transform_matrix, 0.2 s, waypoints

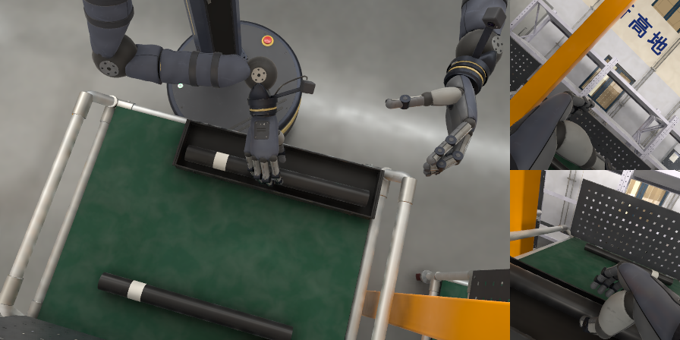R 508 -132 864, 48 4 -87, 69 -64 35, 47, tips 15 16 125, 21 78 126, 4 78 126, -13 79 122, -28 80 110. L 623 18 1209, -13 -99 2, -95 12 -27, 96, tips 15 12 123, 21 -106 124, 4 -106 125, -13 -107 122, -28 -104 102. Camera 699 -303 1865, -21 12 -97, 49 87 0
right matrix: 0.544 0.686 0.483 0.508 0.769 -0.638 0.040 -0.132 0.336 0.349 -0.875 0.864; gripper: 0.047; thumb: 0.015 0.016 0.125; index: 0.021 0.078 0.126; middle: 0.004 0.078 0.126; ring: -0.013 0.079 0.122; little: -0.028 0.080 0.110
left matrix: -0.268 -0.954 -0.135 0.623 0.058 0.123 -0.991 0.018 0.962 -0.274 0.023 1.209; gripper: 0.096; thumb: 0.015 0.012 0.123; index: 0.021 -0.106 0.124; middle: 0.004 -0.106 0.125; ring: -0.013 -0.107 0.122; little: -0.028 -0.104 0.102

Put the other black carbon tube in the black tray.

right matrix: 0.539 0.681 0.496 0.513 0.772 -0.635 0.033 -0.145 0.337 0.365 -0.868 0.898; middle: 0.004 0.079 0.126; ring: -0.013 0.078 0.122; little: -0.028 0.081 0.110
left matrix: -0.269 -0.954 -0.134 0.623 0.058 0.123 -0.991 0.018 0.961 -0.274 0.022 1.209
